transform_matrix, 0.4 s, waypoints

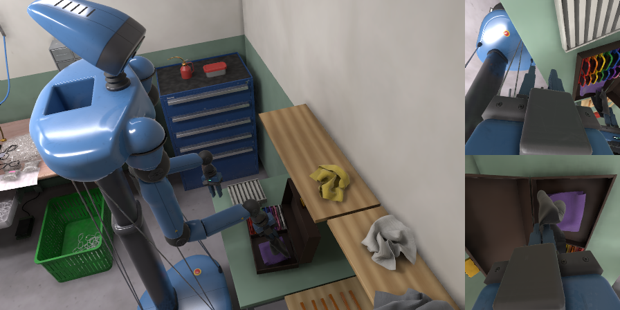R 490 -168 144, 41 -10 -91, -91 -8 -41, 7. L 293 186 119, 9 -26 -96, 84 -50 21, 30. Base. Camera 201 -1064 1463, 12 75 -66, 97 -24 -9
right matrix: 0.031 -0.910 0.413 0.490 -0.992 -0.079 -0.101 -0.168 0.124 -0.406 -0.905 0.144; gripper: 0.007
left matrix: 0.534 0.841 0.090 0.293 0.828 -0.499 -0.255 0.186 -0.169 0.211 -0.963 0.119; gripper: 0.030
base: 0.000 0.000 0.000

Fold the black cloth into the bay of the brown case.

right matrix: 0.228 -0.925 0.305 0.483 -0.958 -0.268 -0.097 -0.163 0.172 -0.270 -0.948 0.171; gripper: 0.005
left matrix: 0.643 0.760 0.090 0.299 0.756 -0.611 -0.234 0.182 -0.122 0.219 -0.968 0.126; gripper: 0.034
